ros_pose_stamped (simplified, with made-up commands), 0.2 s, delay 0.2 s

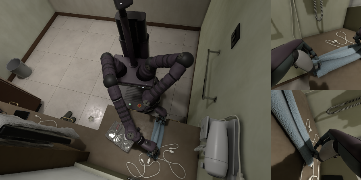R 725 306 34, 53 26 -81, -12 97 23, 0, tips 14 36 140, 15 54 141, 7 38 65, -9 37 57, -24 36 52. L 498 328 36, 51 5 -86, -12 -98 -13, 0, tips 17 -33 139, 15 -52 141, 7 -37 66, -9 -36 58, -24 -35 52. Camera 743 311 1176, -39 -18 -90, -20 97 -11
right_pose: {position: {x: 0.7248, y: 0.3058, z: 0.0344}, orientation: {x: -0.026, y: 0.950, z: 0.128, w: 0.284}}
right_gripper: {position: 0.0000}
right_thumb: {thumb_x: 0.0137, thumb_y: 0.0365, thumb_z: 0.1396}
right_index: {index_x: 0.0148, index_y: 0.0545, index_z: 0.1406}
right_middle: {middle_x: 0.0071, middle_y: 0.0379, middle_z: 0.0653}
right_ring: {ring_x: -0.0089, ring_y: 0.0368, ring_z: 0.0573}
right_little: {little_x: -0.0235, little_y: 0.0359, little_z: 0.0521}
left_pose: {position: {x: 0.4976, y: 0.3277, z: 0.0363}, orientation: {x: -0.961, y: 0.074, z: -0.261, w: 0.048}}
left_gripper: {position: 0.0000}
left_thumb: {thumb_x: 0.0167, thumb_y: -0.0334, thumb_z: 0.1391}
left_index: {index_x: 0.0152, index_y: -0.0518, index_z: 0.1406}
left_middle: {middle_x: 0.0068, middle_y: -0.0371, middle_z: 0.0656}
left_ring: {ring_x: -0.0092, ring_y: -0.0361, ring_z: 0.0576}
left_little: {little_x: -0.0235, little_y: -0.0352, little_z: 0.0518}

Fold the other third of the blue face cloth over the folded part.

right_pose: {position: {x: 0.7251, y: 0.3057, z: 0.0342}, orientation: {x: -0.026, y: 0.950, z: 0.127, w: 0.284}}
right_gripper: {position: 0.0079}
right_thumb: {thumb_x: 0.0148, thumb_y: 0.0229, thumb_z: 0.1393}
right_index: {index_x: 0.0149, index_y: 0.0613, index_z: 0.1403}
right_middle: {middle_x: 0.0061, middle_y: 0.0365, middle_z: 0.0741}
right_ring: {ring_x: -0.0089, ring_y: 0.0341, ring_z: 0.0651}
right_little: {little_x: -0.0225, little_y: 0.0329, little_z: 0.0591}
left_pose: {position: {x: 0.4974, y: 0.3276, z: 0.0363}, orientation: {x: -0.961, y: 0.073, z: -0.261, w: 0.049}}
left_gripper: {position: 0.0081}
left_thumb: {thumb_x: 0.0155, thumb_y: -0.0221, thumb_z: 0.1401}
left_index: {index_x: 0.0151, index_y: -0.0610, index_z: 0.1406}
left_middle: {middle_x: 0.0068, middle_y: -0.0351, middle_z: 0.0746}
left_ring: {ring_x: -0.0082, ring_y: -0.0307, ring_z: 0.0674}
left_little: {little_x: -0.0222, little_y: -0.0309, little_z: 0.0603}
